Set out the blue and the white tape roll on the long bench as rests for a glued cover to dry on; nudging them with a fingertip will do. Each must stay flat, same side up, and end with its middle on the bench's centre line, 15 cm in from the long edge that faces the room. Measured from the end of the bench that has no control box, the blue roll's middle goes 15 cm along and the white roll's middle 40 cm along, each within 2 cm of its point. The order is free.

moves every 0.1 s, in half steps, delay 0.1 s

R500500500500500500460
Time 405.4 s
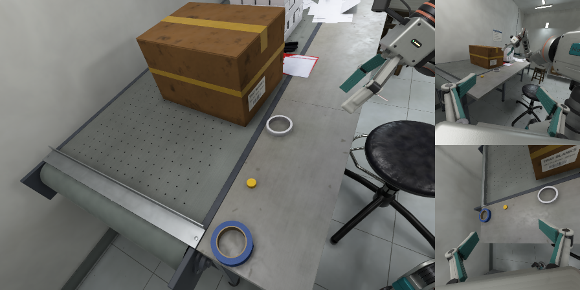C549 R557597354435576491533539586144e638611400 L567597199499507600599513500144e642632126

R498506508500500500460
R493518524500502500460
R486536548502504501460
R478554573503504502460
R473568591503506502460
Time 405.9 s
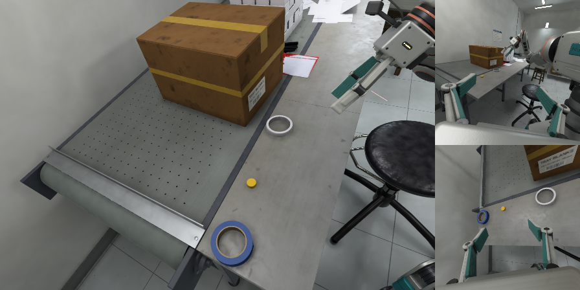C549 R555602361435576492534538586097e641618397 L567597199499507600599513500144e642632126

R470576599505506503460e508608435
R468582599505508503460
R467586596505508503460
R465588593505508503460
R462592589505508503482e462586402
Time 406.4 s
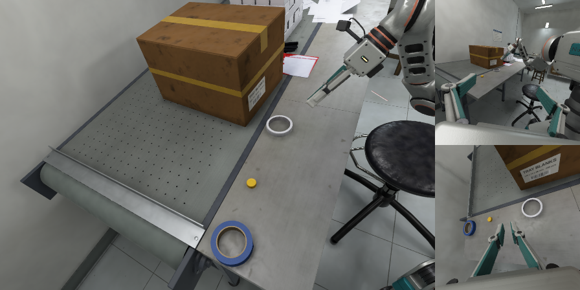C549 R549619382433574497537537585000e640640382 L567597199499507600599513500144e642632126

R461596584505508503500e453580394
R457600577505508503500e447568393
R458600564505508503500e453556401
R457598549505508503500e462544413
R465582533e476532433
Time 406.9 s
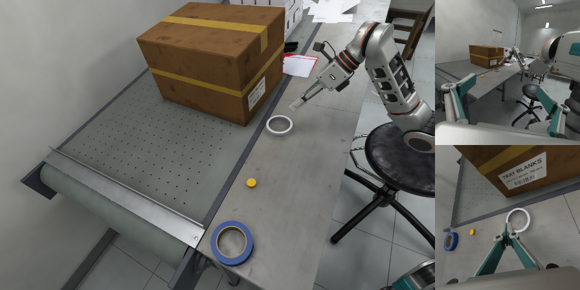C549 R540640397432573501540536584000e631653361 L567597199499507600599513500144e642632126

R473560519e487520451
R485534510503504502500e494512471
hold
R497504501
hold
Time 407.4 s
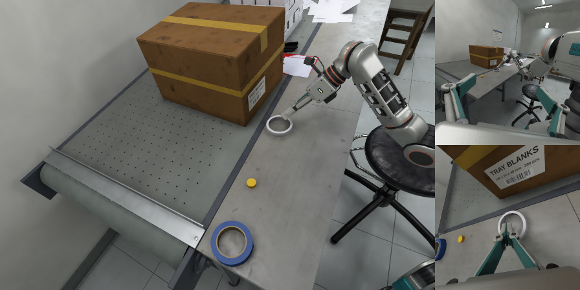C549 R536648399431573504542535584000e629656355 L567597199499507600599513500144e642632126

hold
R499502502
R489516503501498498500
R482532503501496498500
R475544499501494498500
R477546489500492500500e498508480
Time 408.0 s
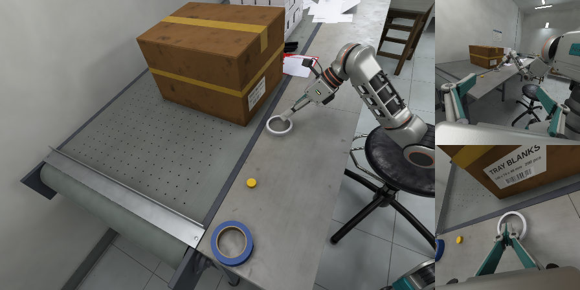C549 R534651400432573503541534585000e629656354 L567597199499507600599513500144e642632126

R488534470500492500500e503512474
R501518447501492498500e511516469
R513506429501492498500e519520467
R520502414501490498500e523522465
R520502405501490498500e526522464
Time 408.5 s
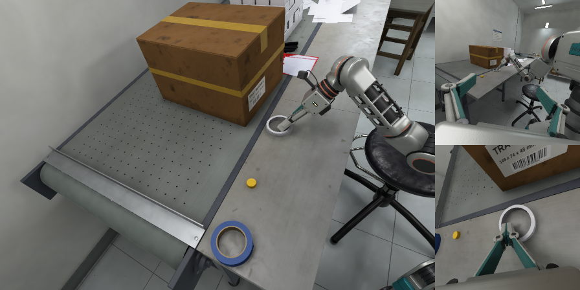C549 R533657391432573500536534587000e631660348 L567597199499507600599513500144e642632126

R522502402499488497500e526520464
R521500401499488497500e525518466
R522500402499488497500e522516466
R520500410499488497500e522514471
R517500422499490497500e518510473
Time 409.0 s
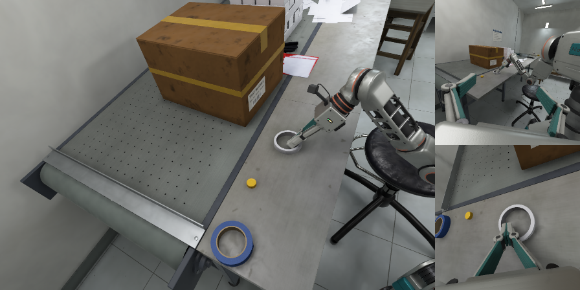C549 R538657368434575495529532590000e636664340 L567597199499507600599513500144e641632126

R513500443499492497500
R507500460
R503502479
R502502489
hold
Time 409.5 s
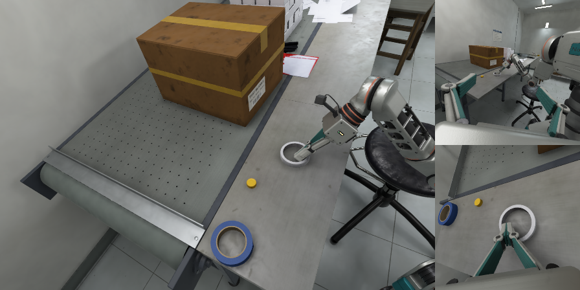C549 R540657359435575492526532591000e638665337 L567597199499507600599513500144e642632126

hold
hold
R498482508500496500500
R493460512499492502500
R476438502499488502500e456474555
R458430480498482503500e439468553
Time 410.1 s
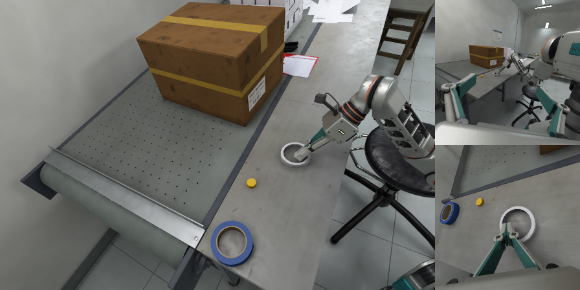C549 R539653360435575490524533592000e635663343 L567597199499507600599513500144e642632126

R435444444498480503500e428470525
R421466417498478503500e427478494
R411484398498478503500e426482468
R408490391498478503500e427484455
R408494388498478503500e431484448
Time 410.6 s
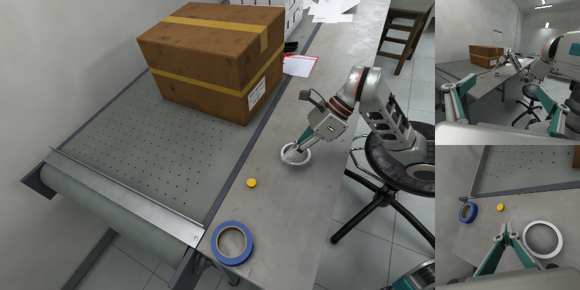C549 R524644346436574479509534594000e620657343 L567597199499507600599513500144e642632126

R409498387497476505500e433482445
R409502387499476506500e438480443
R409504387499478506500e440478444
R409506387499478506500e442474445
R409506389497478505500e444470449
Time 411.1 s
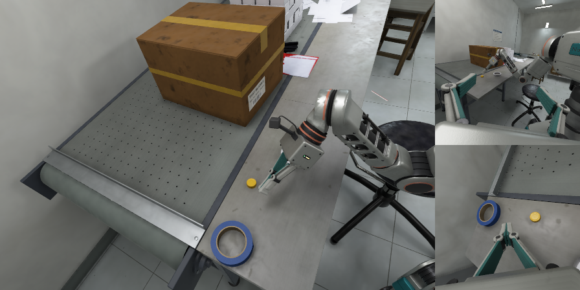C549 R505644322438572468492535593000e605653332 L567597199499507600599513500144e642632126

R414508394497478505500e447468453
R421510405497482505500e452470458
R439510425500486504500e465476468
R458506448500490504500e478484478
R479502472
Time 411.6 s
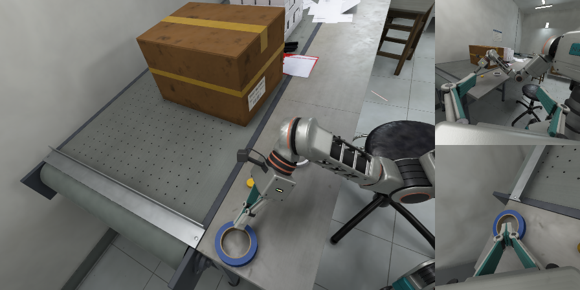C549 R488646302442570458478536591000e595646324 L567597199499507600599513500144e642632126

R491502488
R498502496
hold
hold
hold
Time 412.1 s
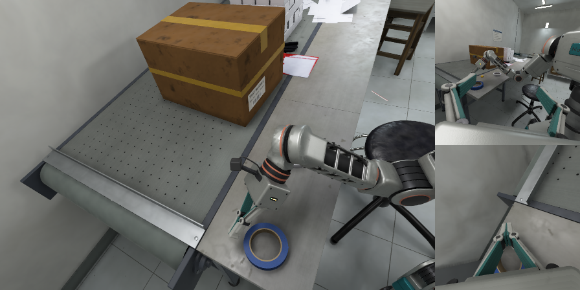C549 R486646300442569457476536590000e595646323 L567597199499507600599513500144e642632126

R520500498
R542500495501498498500
R572500491502498497500e538532499
R588500489503496495500e545536498
R580502489e540530498
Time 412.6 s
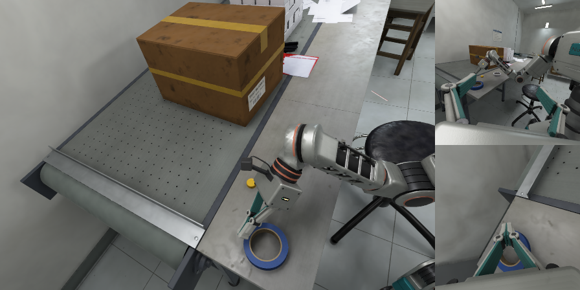C549 R498646299443571458476535591000e601651323 L567597199499507600599513500144e642632126

R560502493e530520501
R533500496
hold
hold
hold
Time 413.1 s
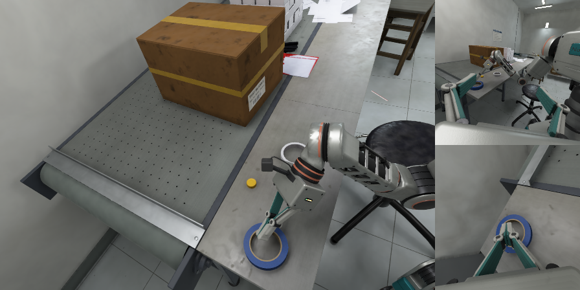C549 R504646298444571457476535590000e605654323 L567597199499507600599513500144e642632126

R500500500
hold
R507502500501498498500
R523502497
R527500497502498497500
R521500496501498498500
hold
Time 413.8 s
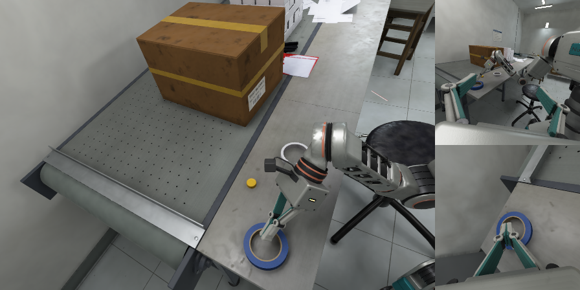C549 R507646297446572457475535590000e606654324 L567597199499507600599513500144e642632126

hold
hold
R494516494500502500500
R487534490500504500500e513510482
R482552487500506500500e518514478
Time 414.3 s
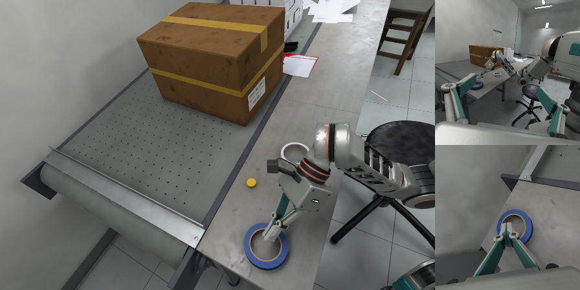C549 R507649296446573458476535591000e607655323 L567597199499507600599513500144e642632126

R482556492500506500500e520514482
R489542515500506500500e517510498
R496524539500506500500e515506514
R503510567500508500500e513504529
R505504579500508500500e511504537
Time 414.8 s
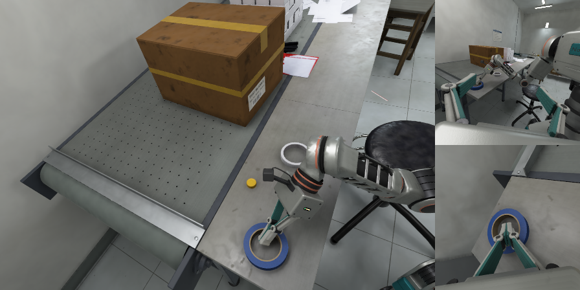C549 R505656303444573460480535592000e611657323 L567597199499507600599513500144e642632126

R506502582500508500500e510502538
R506502573500506500500e509500533
R505500556500506500500
R504500537
R501500522
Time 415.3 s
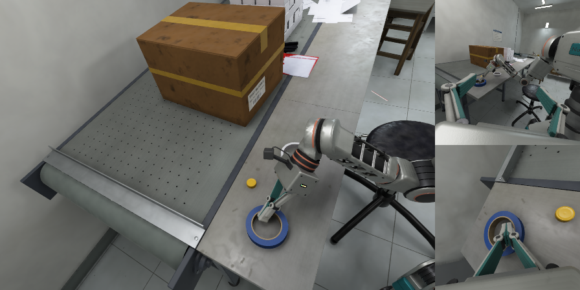C549 R506657315442572462484535592000e613657330 L567597199499507600599513500144e642632126

hold
hold
hold
hold
R501484494
R503464488
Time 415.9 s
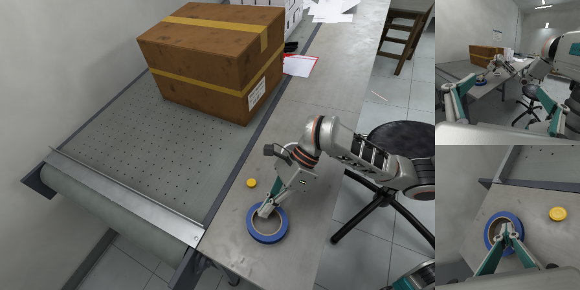C549 R506656316442573463484535592000e612657330 L567597199499507600599513500144e642632126

R509432480e470484499
R518408481500500500540e462476506
R533394499500500500540e463472525
R549388519500500500540e470468556
R561390535501500498540e478462589
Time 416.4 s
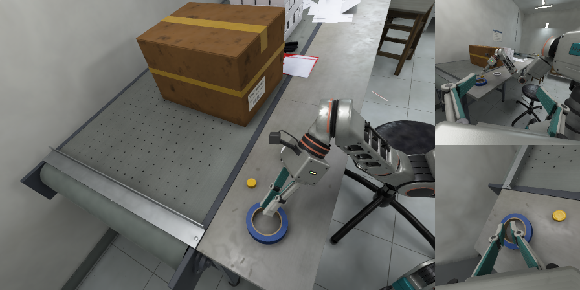C549 R511638314442572463485535592040e606653334 L567597199499507600599513500144e642632126

R566392541501498498540e486450615
R564400542501498498540e496440634
R558412539501498498540e508430646
R546434529499498497540e511436620
R531454518498498499536e510452582
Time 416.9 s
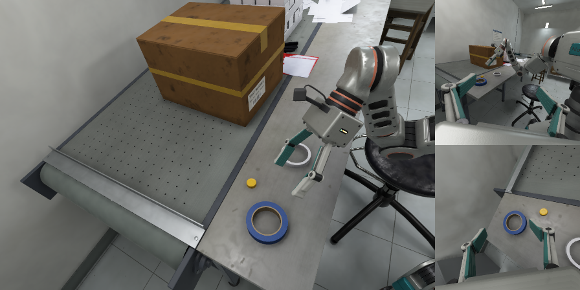C549 R524617322441573464485534593133e606641360 L567597199499507600599513500144e642632126

R517476507e506474541
R507490504e503488518
Re501494505
hold
hold
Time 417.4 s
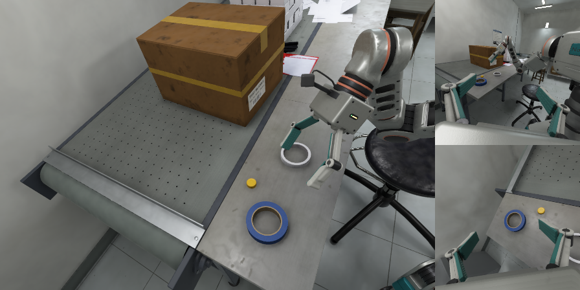C549 R526614324442573463484534593144e607637365 L567597199499507600599513500144e642632126

hold
hold
hold
hold
hold
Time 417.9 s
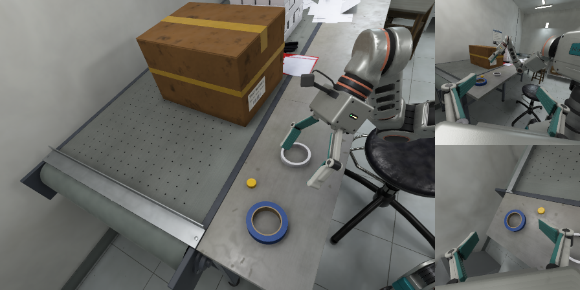C549 R526614324442573463484534593144e607637365 L567597199499507600599513500144e642632126

hold
hold
hold
hold
hold
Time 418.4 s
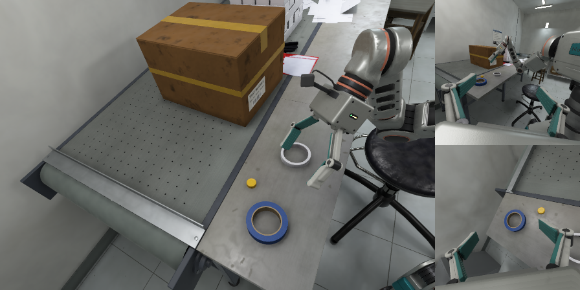C549 R526614324442573463484534593144e607637365 L567597199499507600599513500144e642632126

done
